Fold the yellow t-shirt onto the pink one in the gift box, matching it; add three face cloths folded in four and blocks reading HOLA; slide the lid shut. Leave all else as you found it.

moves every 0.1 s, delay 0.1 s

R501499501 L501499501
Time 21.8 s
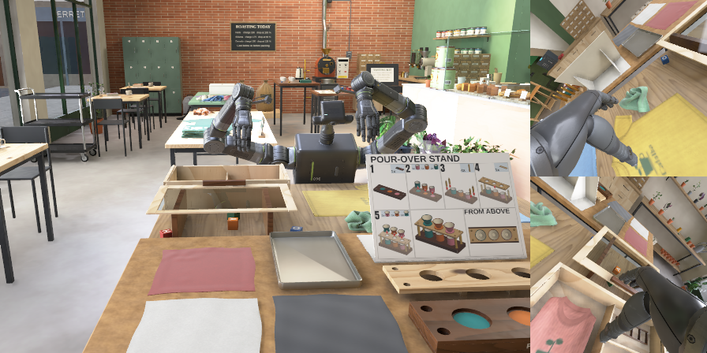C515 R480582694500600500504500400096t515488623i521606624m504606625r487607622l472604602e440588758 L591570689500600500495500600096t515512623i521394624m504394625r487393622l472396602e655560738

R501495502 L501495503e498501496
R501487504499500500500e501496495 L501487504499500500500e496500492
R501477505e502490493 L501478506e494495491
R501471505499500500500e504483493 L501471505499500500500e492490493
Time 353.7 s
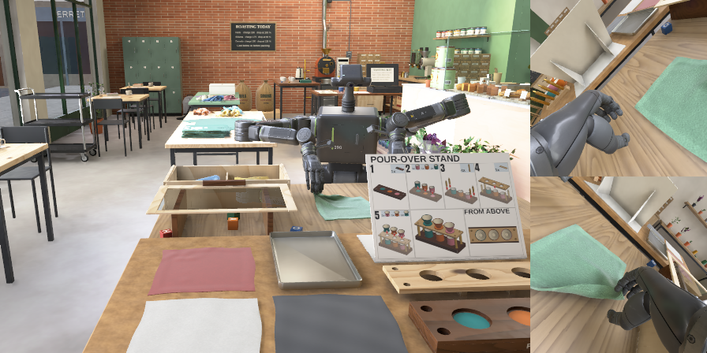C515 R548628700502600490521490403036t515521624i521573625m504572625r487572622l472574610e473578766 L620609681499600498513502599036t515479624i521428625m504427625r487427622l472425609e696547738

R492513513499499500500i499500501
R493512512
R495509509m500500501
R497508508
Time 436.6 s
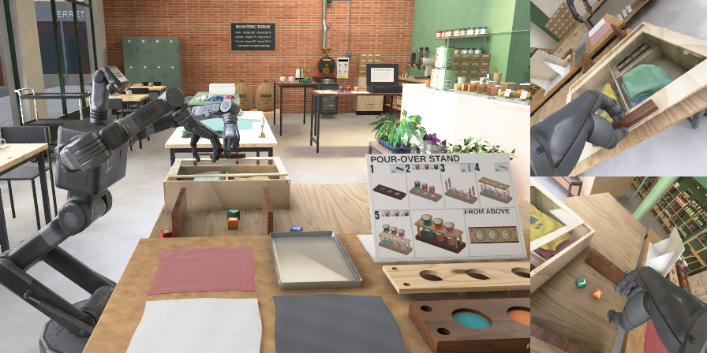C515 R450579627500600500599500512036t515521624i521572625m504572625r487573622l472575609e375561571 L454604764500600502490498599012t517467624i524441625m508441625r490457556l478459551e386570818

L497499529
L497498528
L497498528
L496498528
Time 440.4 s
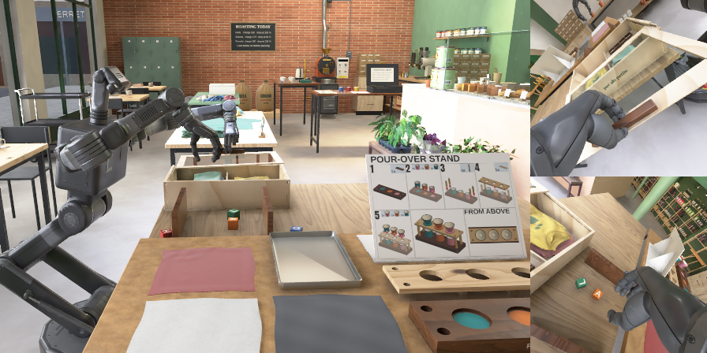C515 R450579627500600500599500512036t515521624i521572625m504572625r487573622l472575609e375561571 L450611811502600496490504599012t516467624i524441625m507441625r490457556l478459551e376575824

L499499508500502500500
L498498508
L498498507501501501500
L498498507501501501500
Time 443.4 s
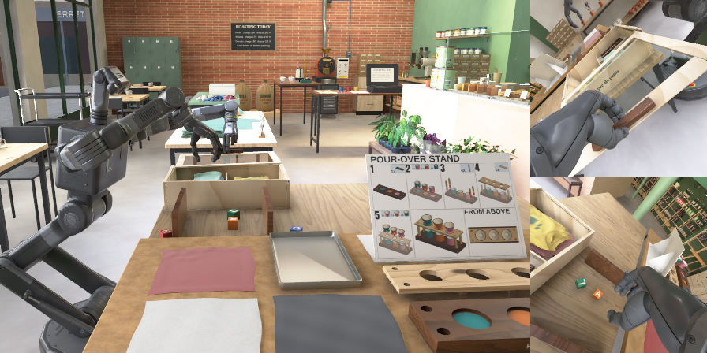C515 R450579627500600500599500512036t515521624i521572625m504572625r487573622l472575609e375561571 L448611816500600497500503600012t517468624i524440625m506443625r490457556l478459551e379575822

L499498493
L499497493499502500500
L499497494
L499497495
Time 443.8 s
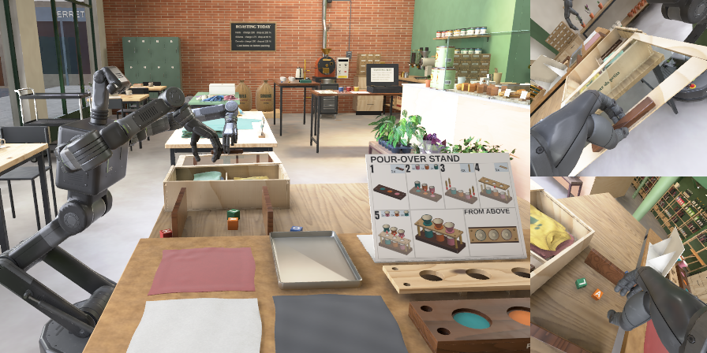C515 R450579627500600500599500512036t515521624i521572625m504572625r487573622l472575609e375561571 L448611814500600496501504600012t517468624i524440625m506443625r490457556l478459551e379575822

L499498497500501500500t499461480
hold
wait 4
L498497500t498462480m498519489
hold
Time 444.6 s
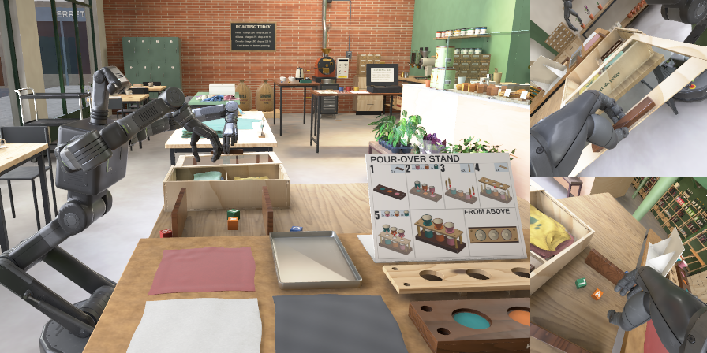C515 R450579627500600500599500512036t515521624i521572625m504572625r487573622l472575609e375561571 L448611813500600495502505600012t517468624i524440625m506443625r490457556l478459551e379575822

hold
L498498499
hold
hold
L499498499
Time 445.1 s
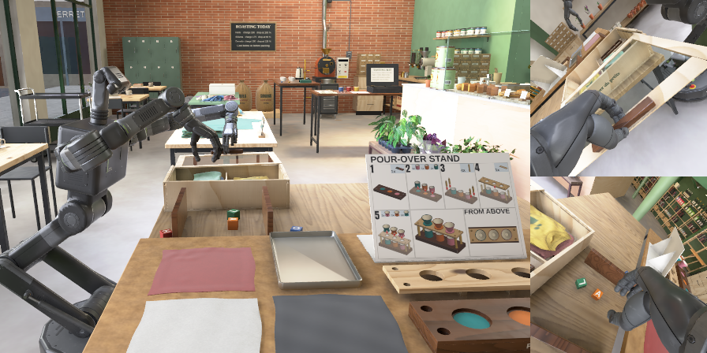C515 R450579627500600500599500512036t515521624i521572625m504572625r487573622l472575609e375561571 L448611813500600495502505600012t517468624i524440625m509443625r490457556l478459551e379575822

L500498500
L502498501500502500500
L503498502
L504499502500502500500
L503499502500502500500
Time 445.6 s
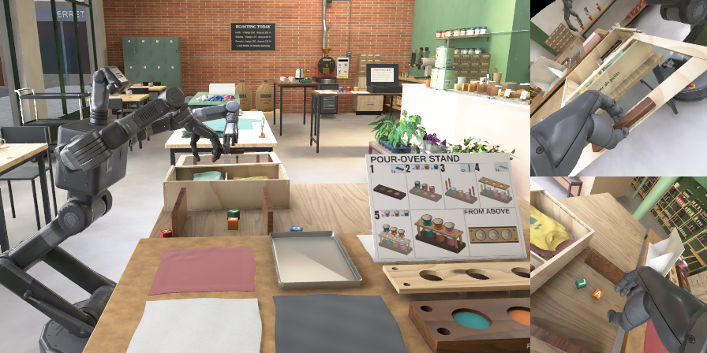C515 R450579627500600500599500512036t515521624i521572625m504572625r487573622l472575609e375561571 L449611814500600495503505600012t517468624i524441625m509443625r490457556l478459551e382575821

L503499502
L504498502500502499500
L504499502
L503499502500502500500t497461480
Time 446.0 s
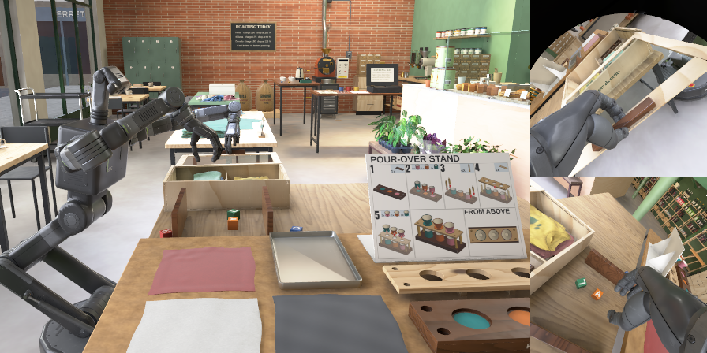C515 R450579627500600500599500512036t515521624i521572625m504572625r487573622l472575609e375561571 L451612816500600495505505600012t517468624i524441625m509443625r490457556l478459551e385574819

L503499502
L503498502
L502498501500501499500
L500498500
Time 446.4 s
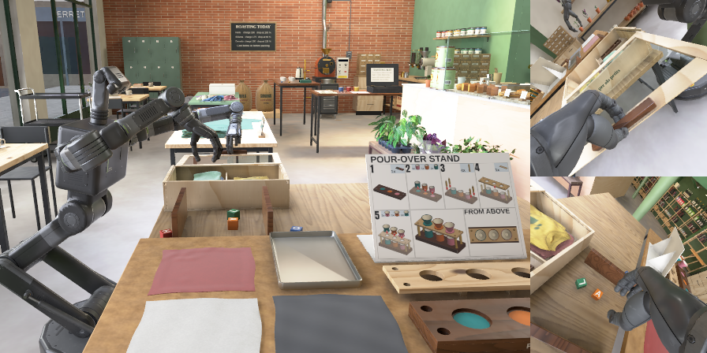C515 R450579627500600500599500512036t515521624i521572625m504572625r487573622l472575609e375561571 L453612817500600495506505600012t517468624i524441625m509442625r490457556l478459551e388574817

L499498500500501500500
hold
hold
hold
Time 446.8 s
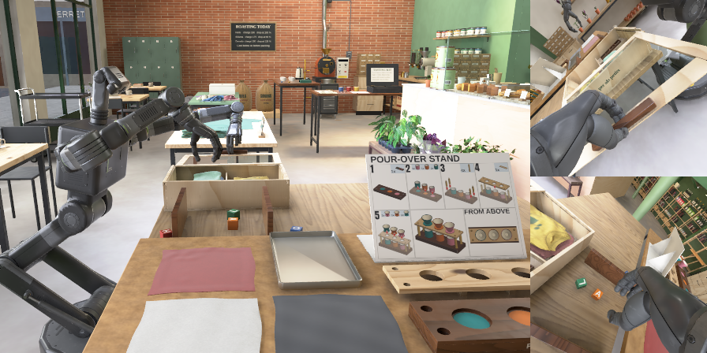C515 R450579627500600500599500512036t515521624i521572625m504572625r487573622l472575609e375561571 L453612817500600495506505600012t517468624i524441625m509442625r490457556l478459551e388574817

L499497499
L499496499
L499495499501501499500
L499494499502501499500
L498494499
L498494498502501500500
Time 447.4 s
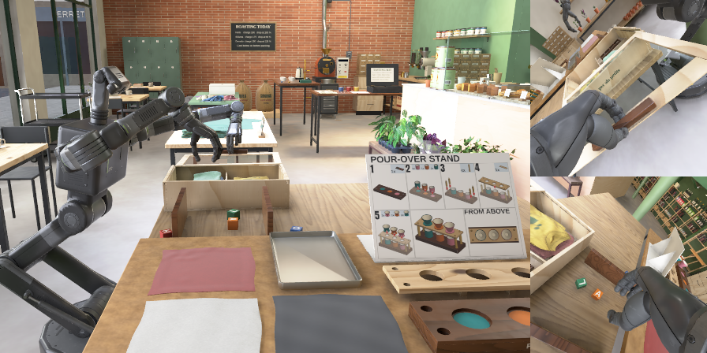C515 R450579627500600500599500512036t515521624i521572625m504572625r487573622l472575609e375561571 L453611817501600496507504600012t517468624i524441625m509442625r490457556l478459551e388573817

L498494498502501500500
L499493499502501500500
L498493499502501500500
L498492499502501500500
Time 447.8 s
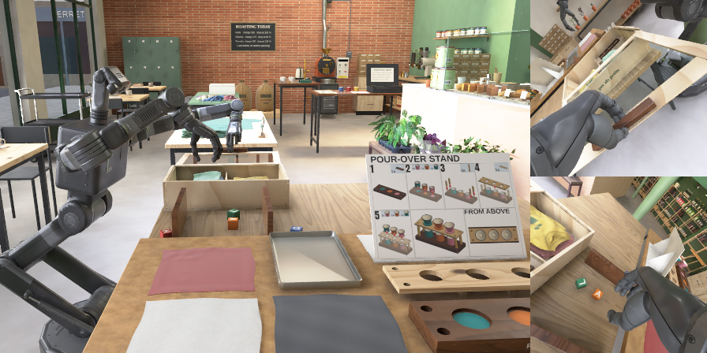C515 R450579627500600500599500512036t515521624i521572625m504572625r487573622l472575609e375561571 L453610817500600498507502600012t517468624i524441625m509442625r490457556l478459551e388573817

L498493498t497461480i497518492m496519489e500494499
L498495498501500500500
L496496498501500500500
L495496499i495517493
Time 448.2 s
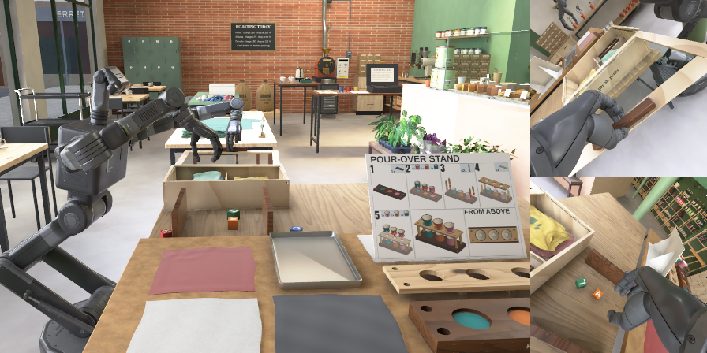C515 R450579627500600500599500512036t515521624i521572625m504572625r487573622l472575609e375562571 L453608817500600500507500600012t516468624i526441625m506442625r490457556l478459551e387571817

L495497499
L496498498
L497498498i497519491m499519489
hold
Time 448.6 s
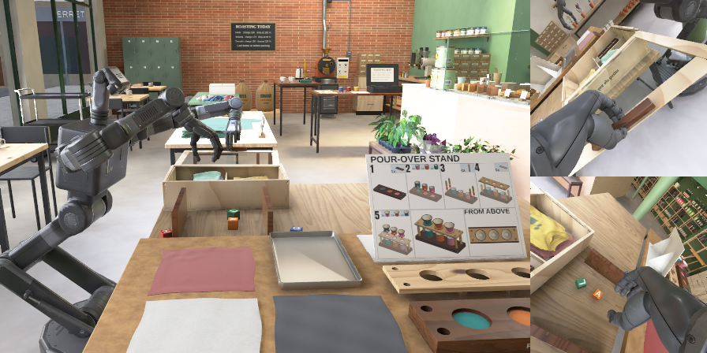C515 R450579627500600500599500512036t515521624i521572625m504572625r487573622l472575609e375562571 L452608817500600501507499600012t514468624i523440625m506442625r490457556l478459551e386571818

hold
L498497499500500500500
L497498499500499500500
L495498499500498500500
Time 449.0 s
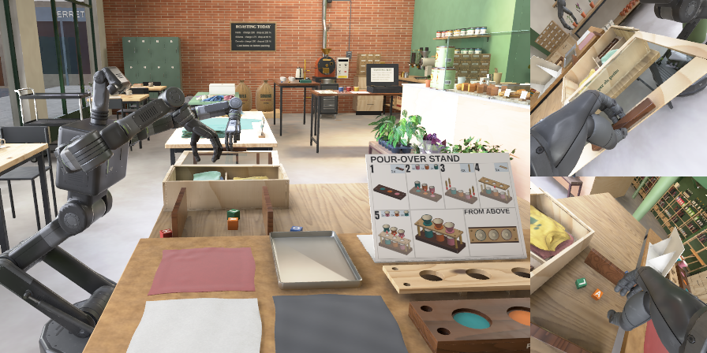C515 R450579627500600500599500512036t515521624i521572625m504572625r487573622l472575609e375562571 L451608817500600501506499600012t514468624i525440625m505442625r490457556l478459551e385571818

L494499498500497500500
L493499498500496500500
L493499497500496500500
L493499497500495500500
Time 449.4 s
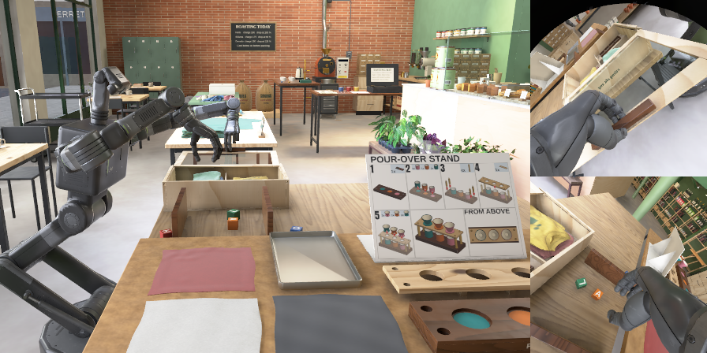C515 R450579627500600500599500512036t515521624i521572625m504572625r487573622l472575609e375562571 L449609817500600501500499600012t514468624i525441625m505442625r490457556l478459551e381572821

L494499495500495500500
L495499494500495500500t501462480i496518492
L496498493500497500500
L497498493500498500500
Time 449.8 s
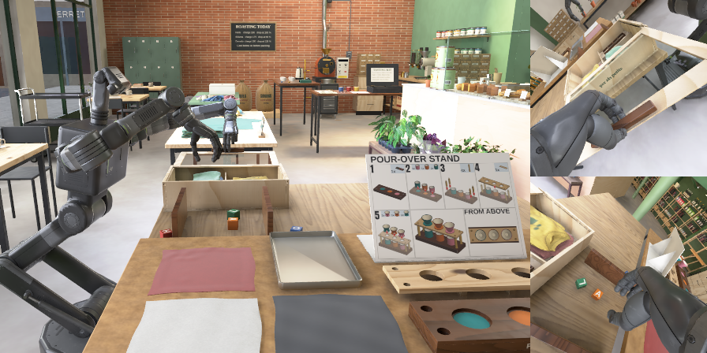C515 R450579627500600500599500512036t515521624i521572625m504572625r487573622l472575609e375562571 L448609815499600501493499600012t513468624i524441625m505442625r490457556l478459551e377574823

L498498492
L499498492
L499498492500500500500
L499498492
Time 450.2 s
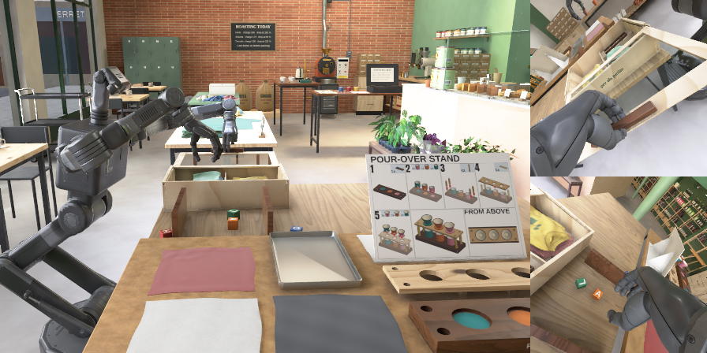C515 R450579627500600500599500512036t515521624i521572625m504572625r487573622l472575609e375562571 L448609812499600500492499600012t513468624i524442625m505442625r490457556l478459551e376574823

L499498493t503461480i496517493
L499497493
L500497493500499500500
L500498492
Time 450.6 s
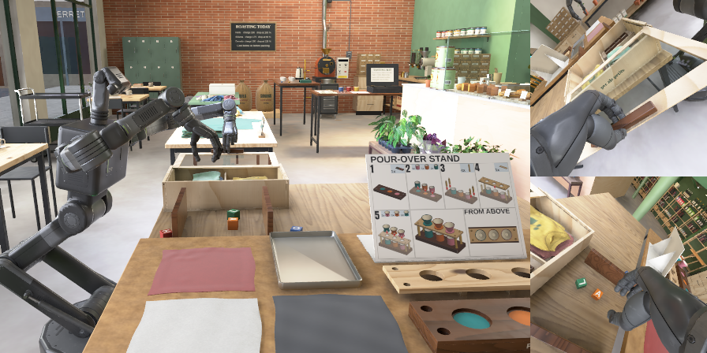C515 R450579627500600500599500512036t515521624i521572625m504572625r487573622l472575609e375562571 L448609810499600500492500600012t513468624i523442625m505442625r490457556l478459551e376574824

L500498493
L499498493
L500497493
L500497493
